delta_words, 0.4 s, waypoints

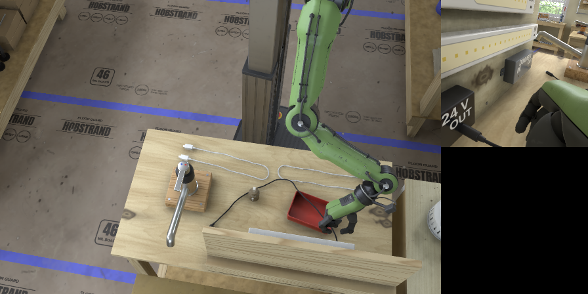R 288 1329 430, -10 88 -46, -99 -11 0, 12, tips 17 28 106, 17 67 108, 6 43 74, -10 41 66. Base. Camera 1393, -3 88 48, 100 4 0

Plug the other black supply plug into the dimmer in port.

R near 1 tipaway 0t500500500i500500500m500500500r500500500 B500500486
